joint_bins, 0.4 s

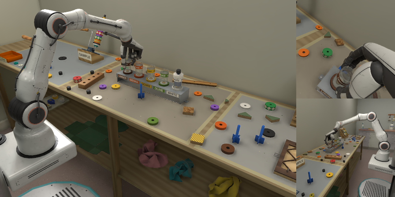R joints -6 23 86 9 44 -32, 739 154 921, -5 11 -99, 95 30 -1, 55, tips 21 28 177, 34 104 179, 9 104 178, -14 57 89, -31 56 80. Torso joints 375. Base. Camera -229 -932 1518, 63 59 -50, 69 -73 1

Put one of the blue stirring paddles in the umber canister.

128 128 127 127 129 128 103 128 128 128 128 128 128 128 128 128 128 128 131 128 128 131 128 128 128 128
